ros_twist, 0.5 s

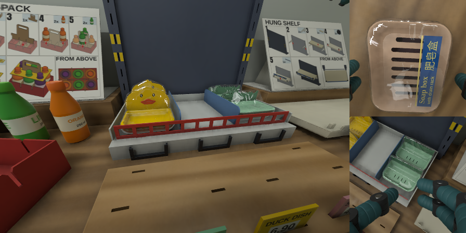R 433 -370 291, 46 32 -83, 57 -82 0, 23, tips 0 -20 145, 12 19 146, -12 20 146. L 296 677 27, 0 0 -100, 96 29 0, 120, tips 0 69 145, 12 -68 147, -12 -68 147. Base. Head -9 26. Camera 193 -14 174, 89 -14 -44, -15 -99 0

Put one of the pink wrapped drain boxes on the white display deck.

right_twist: {linear: {x: 0.000, y: 0.000, z: 0.000}, angular: {x: 0.00, y: 0.00, z: 0.00}}
right_gripper: {position: 0.023}
right_thumb: {thumb_x: 0.000, thumb_y: 0.000, thumb_z: 0.000}
right_index: {index_x: 0.000, index_y: 0.000, index_z: 0.000}
right_middle: {middle_x: 0.000, middle_y: 0.000, middle_z: 0.000}
left_twist: {linear: {x: 0.001, y: 0.000, z: -0.005}, angular: {x: 0.00, y: 0.00, z: 0.00}}
left_gripper: {position: 0.109}
left_thumb: {thumb_x: 0.000, thumb_y: -0.012, thumb_z: 0.000}
left_index: {index_x: 0.000, index_y: 0.009, index_z: 0.000}
left_middle: {middle_x: 0.000, middle_y: 0.012, middle_z: 0.000}
cmd_vel: {linear: {x: 0.000, y: 0.000}, angular: {z: 0.000}}
head: {pan: 0.00, tilt: 0.00}
